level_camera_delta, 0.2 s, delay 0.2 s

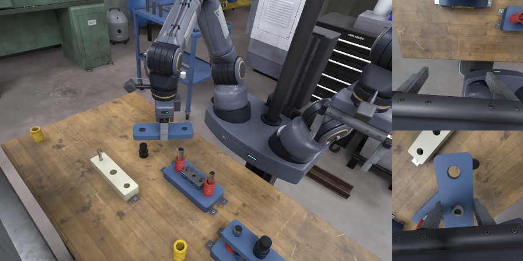R -53 473 553, 0 100 1, -15 -1 99, 56. L 345 345 380, 0 100 0, -70 0 71, 110. Base. Camera 636, 6 64 76, 100 -9 0

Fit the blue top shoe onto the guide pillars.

R567472451499562500490 L501500500500500500500 B500500500
